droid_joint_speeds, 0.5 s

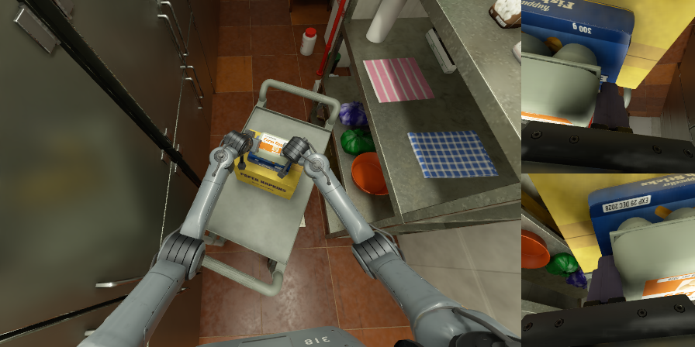R joints 19 13 -25 87 -17 -83 69, 573 -185 1133, 36 -16 -92, 46 89 3, 0. L joints 30 -8 -22 59 -16 -54 11, 656 -34 1135, 48 -31 -82, 50 86 -3, 0. Torso joints 770. Base. Camera 216 -7 1878, 37 -4 -93, -12 -99 0

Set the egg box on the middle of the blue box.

[0.01, 0.02, 0.00, -0.01, -0.12, 0.02, 0.12, 1.00, 0.00, 0.00, 0.00, -0.01, 0.00, 0.01, 0.00, 0.99, 0.000, 0.000, 0.000, 0.000]
